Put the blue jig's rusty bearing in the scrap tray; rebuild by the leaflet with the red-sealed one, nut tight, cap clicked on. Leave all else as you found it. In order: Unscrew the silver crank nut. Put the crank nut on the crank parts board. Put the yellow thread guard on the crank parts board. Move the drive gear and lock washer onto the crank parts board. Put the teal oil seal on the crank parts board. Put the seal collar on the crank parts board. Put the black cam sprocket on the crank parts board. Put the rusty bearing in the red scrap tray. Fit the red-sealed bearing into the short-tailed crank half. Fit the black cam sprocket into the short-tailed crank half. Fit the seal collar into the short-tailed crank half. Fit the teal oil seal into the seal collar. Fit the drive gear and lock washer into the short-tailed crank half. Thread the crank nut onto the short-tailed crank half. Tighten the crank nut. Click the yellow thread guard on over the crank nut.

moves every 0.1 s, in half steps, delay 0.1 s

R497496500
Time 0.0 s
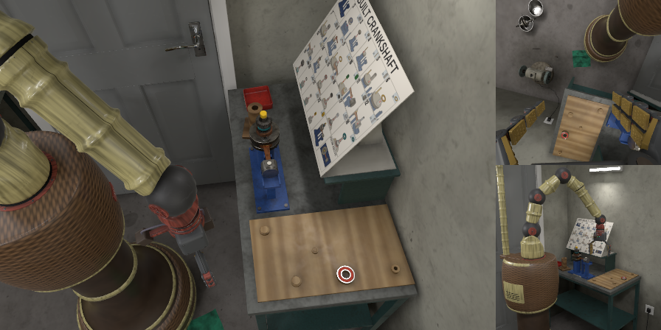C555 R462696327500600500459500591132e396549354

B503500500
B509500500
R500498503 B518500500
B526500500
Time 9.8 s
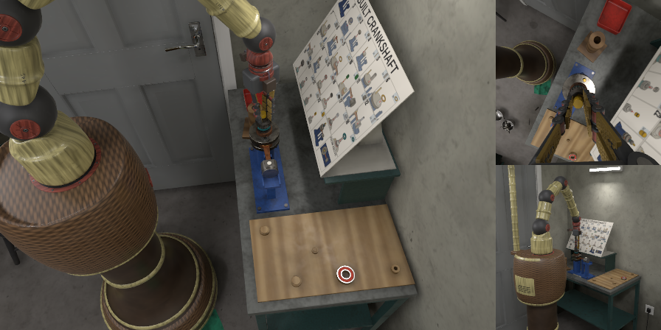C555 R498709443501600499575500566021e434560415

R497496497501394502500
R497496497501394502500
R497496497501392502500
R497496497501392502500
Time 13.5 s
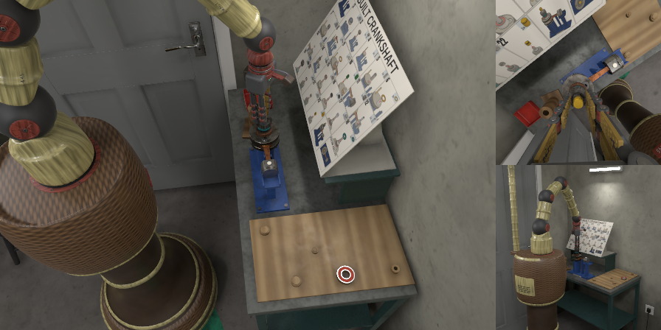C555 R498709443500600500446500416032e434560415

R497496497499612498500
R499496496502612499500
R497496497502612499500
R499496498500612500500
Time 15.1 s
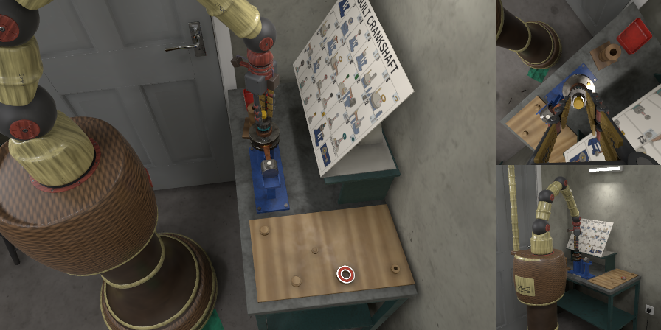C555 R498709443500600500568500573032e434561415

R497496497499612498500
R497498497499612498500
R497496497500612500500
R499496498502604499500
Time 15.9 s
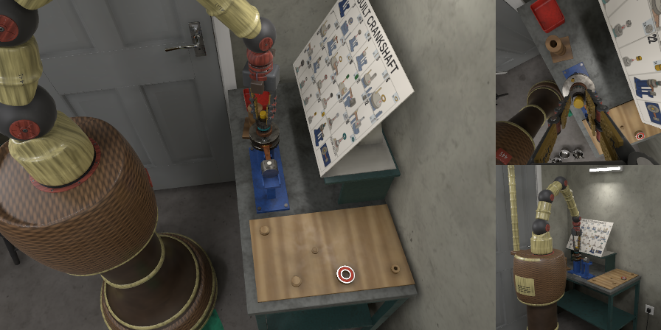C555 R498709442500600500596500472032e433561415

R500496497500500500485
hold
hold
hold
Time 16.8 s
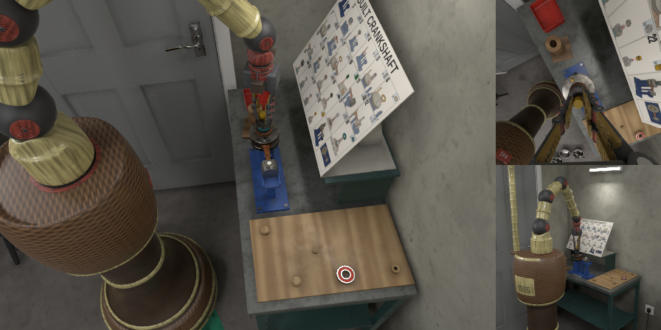C555 R498709442500600500596500472021e434561415

R497496497502454499500
R497496497502414499500
R499496498500394500500
R499496498500390500500
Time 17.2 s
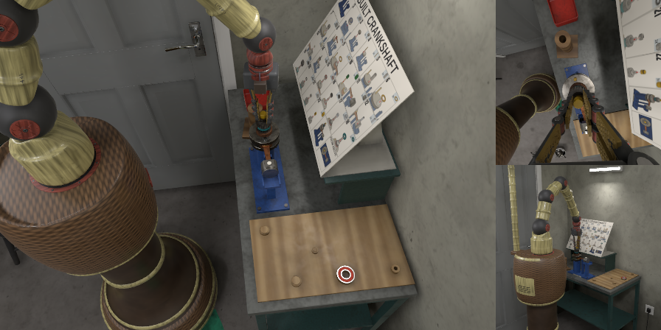C555 R498709442500600500600500502021e433561415

R497496497501388502500
R497496497501386502500
R497496497501388502500
R497496497501388502500
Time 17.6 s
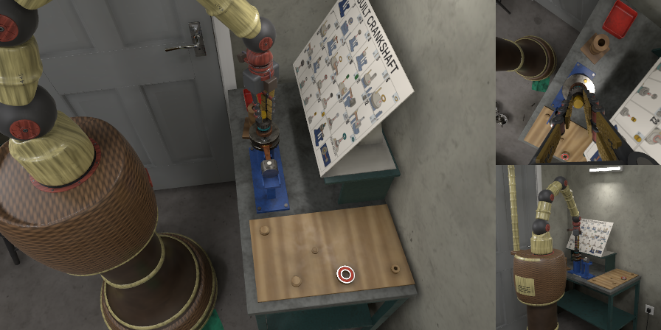C555 R498709442501600500560500580021e433560415

R497496497501388502500
R497496497500388500500
R497496497500388500500
R497496497500388500500
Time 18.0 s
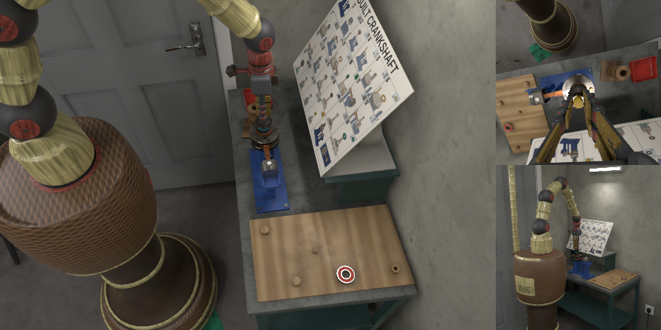C555 R498709443500600500494500600021e433560415

R497496497500388503500
R497496497500388503500
R497496497501388502500
R497496497501388502500
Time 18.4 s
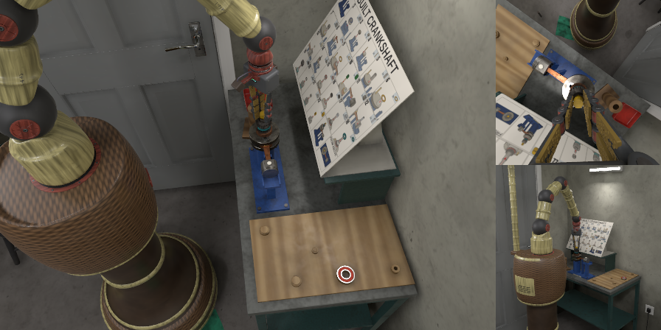C555 R498709443500600500424500565021e433561415

R497496497500388500500
R497496497500386500500
R497496497501386502500
R499496496501388502500
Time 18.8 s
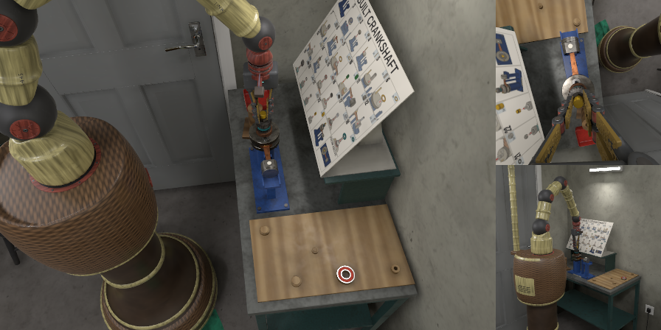C555 R498709443501600500402501480021e433561415

R499496496501388502500
R497496497500388500500
R497496497500388500500
R497496497500388500500
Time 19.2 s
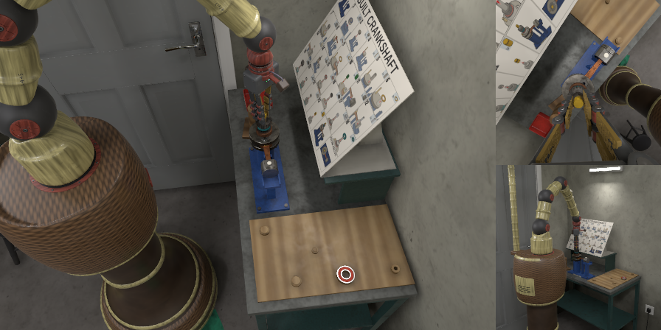C555 R498709443500600500446500416021e433560415

R497496497500388500500
R497496497501396502500
R499496498501432502500
hold
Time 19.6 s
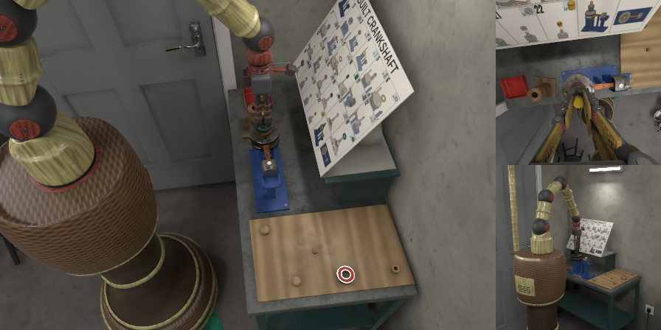C555 R498708443501600500512500401021e433560415

R499496498500496500500
hold
hold
R497496497500500500510
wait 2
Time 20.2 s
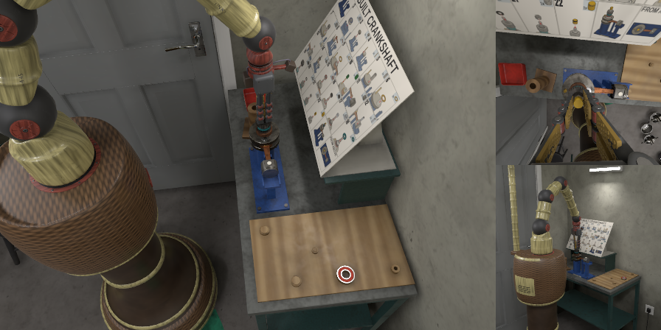C555 R498708443500600500524499403021e433561415

Re518502506
hold
R500498497
R500498497500508500500
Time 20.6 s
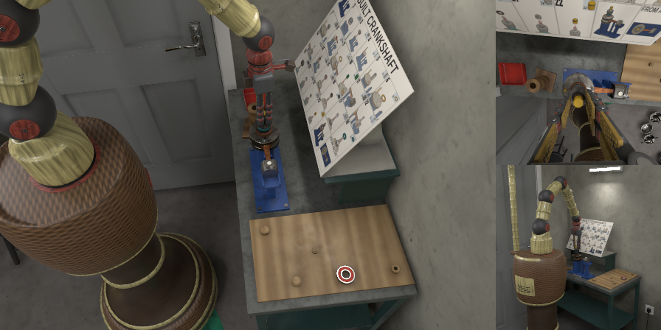C555 R498708443500600499524499403032e433560415

R499498498500544500500
R499498498500584500500
R497498497500608500500
R499496496499612498500
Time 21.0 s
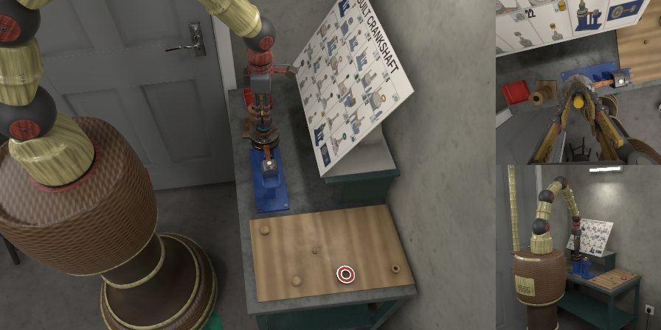C555 R498709443500600500484500401031e434560415

R497496497499612498500
R499496498500612497500
R499498498502612499500
R499496498500612500500
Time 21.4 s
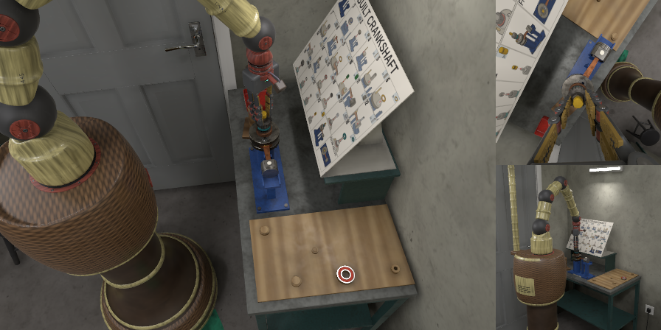C555 R498708443500600500412500452031e433560415

R500496497500612500500
R500496497500612500500
R497498497500612500500
R497498497500612500500
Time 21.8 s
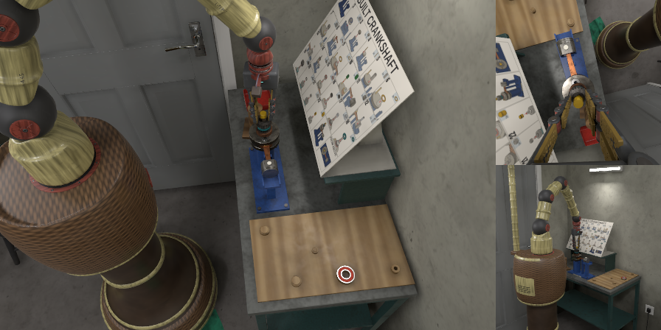C555 R498708443500600500402500520031e433560415

R497496497499612498500
R499496498499612498500
R499496498500612500500
R500498497500612500500
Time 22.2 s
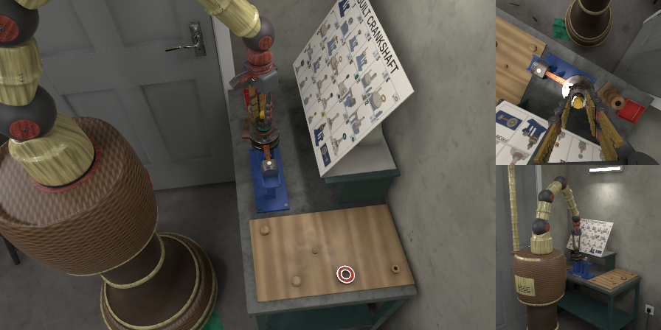C555 R498708443500600500447501585031e433560415

R499496496500612500500
R497496497500612500500
R497496497500612500500
R499498498499612498500
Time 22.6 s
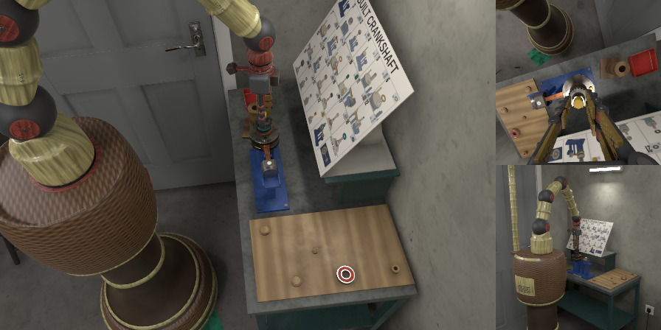C555 R498708443500600500524500597031e433560415

R499498498499612498500
R499496498500612500500
R499496496500612500500
R499496496499612498500
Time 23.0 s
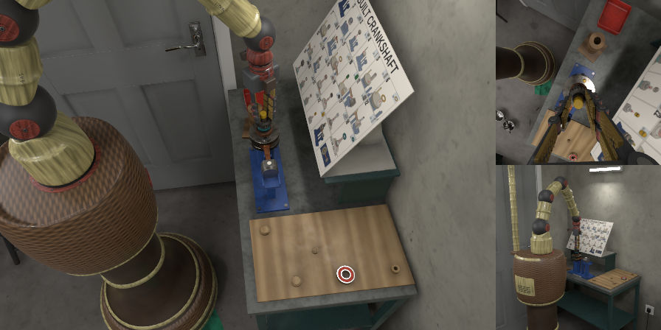C555 R498708443500600500587500550031e433561415

R497498497499612498500
R499496498500604497500
R499496498502568499500
hold
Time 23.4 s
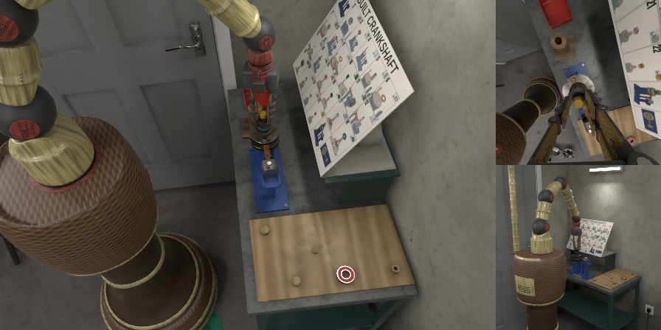C555 R498708443500600500597499477031e433560415

R497498497500504500500
hold
hold
R499496498500500500486
hold
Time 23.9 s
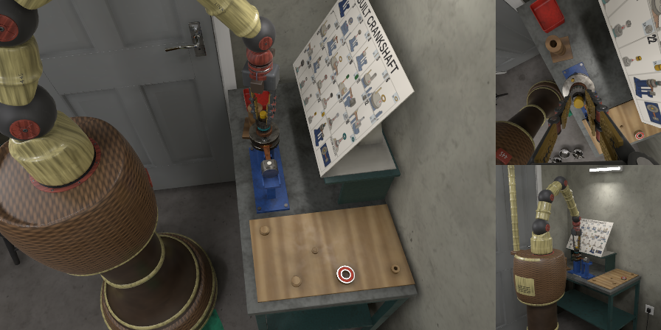C555 R498709443500600500596500472031e433560415

hold
hold
hold
hold
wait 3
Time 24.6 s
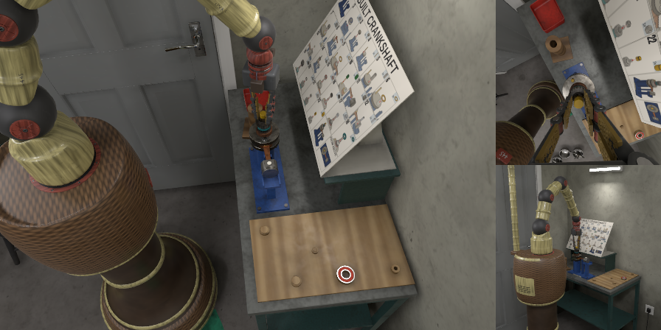C555 R498708443500600500596500472022e433560415

hold
hold
R497496497500500500494
R497496497500492500500
R497496497500456500500
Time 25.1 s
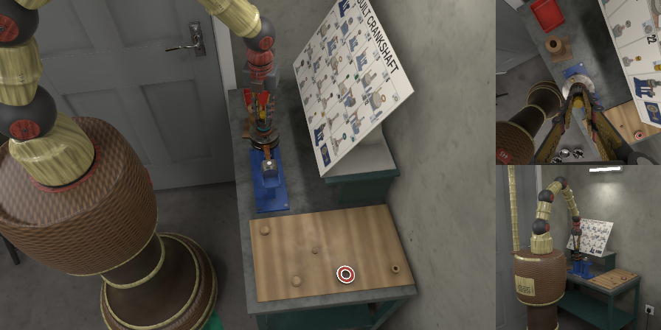C555 R498708443500600500596500473022e433560415

R497496497501414502500
R497496497501392502500
R497496497501388502500
R497496497501388502500
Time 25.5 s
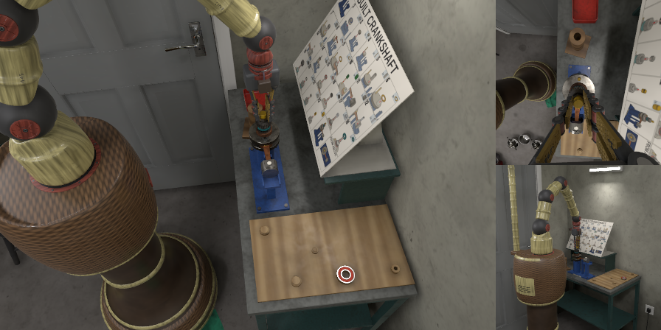C555 R498708443500600499595500531021e433560415

R497496497501388502500
R497496497501388502500
R497496497501388502500
R497496497501388502500
